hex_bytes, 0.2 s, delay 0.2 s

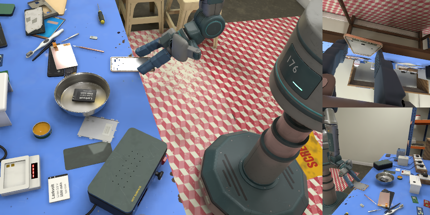R 3 628 666, -75 62 -22, 22 -8 -97, 68. Camera 643, 8 77 63, 100 -10 0

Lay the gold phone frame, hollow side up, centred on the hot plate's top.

7368707737E98057EF550
